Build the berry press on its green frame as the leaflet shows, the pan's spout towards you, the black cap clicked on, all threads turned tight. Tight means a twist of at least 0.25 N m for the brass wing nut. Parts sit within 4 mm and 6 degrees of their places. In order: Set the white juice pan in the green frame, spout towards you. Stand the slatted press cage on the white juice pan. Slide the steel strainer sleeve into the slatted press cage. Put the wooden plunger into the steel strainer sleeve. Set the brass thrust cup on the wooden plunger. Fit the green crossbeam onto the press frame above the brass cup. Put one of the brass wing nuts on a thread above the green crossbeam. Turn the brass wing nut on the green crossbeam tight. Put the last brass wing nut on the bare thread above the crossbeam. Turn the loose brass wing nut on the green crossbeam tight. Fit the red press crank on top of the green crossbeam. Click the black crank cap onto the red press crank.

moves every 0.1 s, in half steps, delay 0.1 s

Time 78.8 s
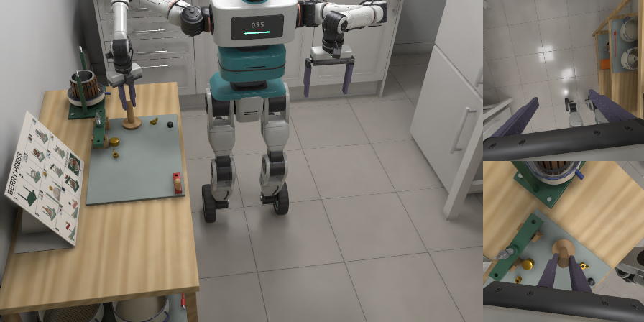C541 R392819689500600500578500562027e389725759 L579764634500600500401500485128e624715691

R500494500
R500484500
R494466499500502500500e506502513
R484444500500504500500
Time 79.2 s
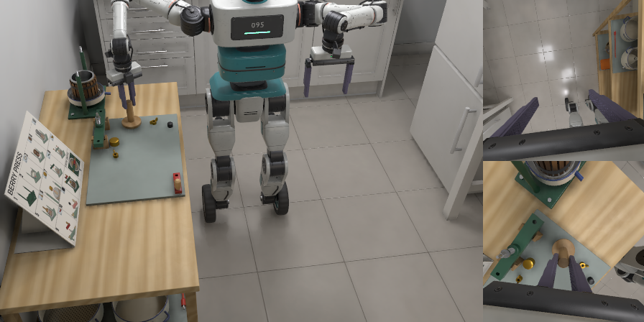C541 R392817689500600500579500562027e389724759 L579764634500600500401500485128e624715691

R470428501500514500500
R453420499500526500500
R439418497500534500500e505490503
R431422497500536500500e500494497
